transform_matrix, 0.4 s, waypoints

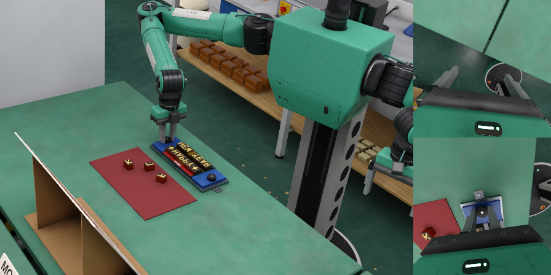R 409 -339 37, 0 1 -100, -96 28 0, 26. L 467 424 233, 0 0 -100, 0 -100 0, 110. Base. Camera 1672 721 1055, -70 -50 -52, -62 78 9
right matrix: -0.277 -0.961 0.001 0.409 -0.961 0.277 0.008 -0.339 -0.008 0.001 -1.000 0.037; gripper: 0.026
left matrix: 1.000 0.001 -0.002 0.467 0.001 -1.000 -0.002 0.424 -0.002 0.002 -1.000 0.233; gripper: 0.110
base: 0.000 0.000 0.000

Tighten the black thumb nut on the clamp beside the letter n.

right matrix: -0.220 -0.975 -0.004 0.410 -0.975 0.220 0.001 -0.340 0.000 0.004 -1.000 0.036; gripper: 0.000
left matrix: 1.000 0.001 -0.003 0.467 0.001 -1.000 -0.001 0.424 -0.003 0.001 -1.000 0.233
